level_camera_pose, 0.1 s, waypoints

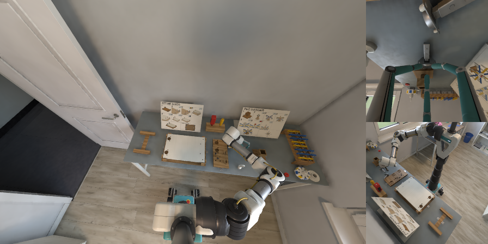R 557 1065 444, 59 80 -11, 55 -30 78, 30, tips 0 -21 199, 18 11 200, -19 11 199. Base. Camera 1984, 0 82 57, 100 1 0
R639766361559580489555470578030t500500500i500500500m500500500 B500500500

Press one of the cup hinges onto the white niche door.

R637769361559580489554470578030
